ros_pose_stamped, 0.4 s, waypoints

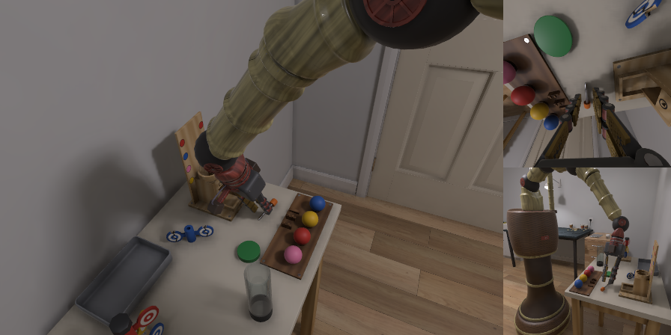R 753 61 41, 10 -40 -91, 97 24 0, 25. Camera 286 390 667, 63 -42 -66, -60 -80 -7
pose: {position: {x: 0.7526, y: 0.0611, z: 0.0412}, orientation: {x: 0.604, y: 0.769, z: -0.128, w: 0.165}}
gripper: {position: 0.0250}

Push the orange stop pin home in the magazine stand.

pose: {position: {x: 0.7585, y: 0.0318, z: 0.0605}, orientation: {x: 0.617, y: 0.780, z: -0.064, w: 0.082}}
